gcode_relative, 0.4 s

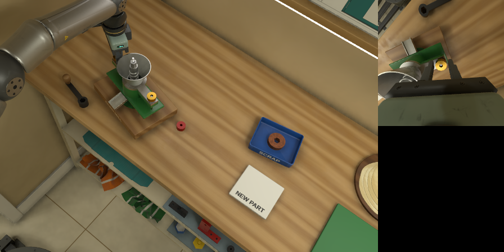R 737 80 145, 0 0 -100, 53 85 0, 36. Base. Camera 225 -476 1052, 44 23 -87, 60 -79 10

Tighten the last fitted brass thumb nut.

G91 G1 X-0.2 Y0.2 Z-1.3 A-0.1 B0.1 C7.0 S0.0
